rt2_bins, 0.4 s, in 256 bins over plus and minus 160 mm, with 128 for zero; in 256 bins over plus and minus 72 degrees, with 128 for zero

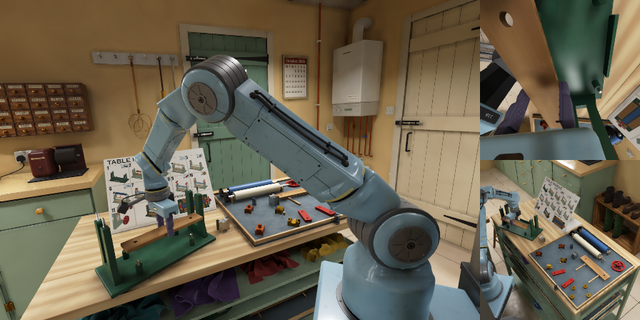R 621 8 971, 0 0 -100, 94 -35 0, 47. Base. Camera 144 460 1291, 41 -89 -21, -91 -41 -6

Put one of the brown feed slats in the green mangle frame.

0 131 129 103 128 129 129 123 128 128 128
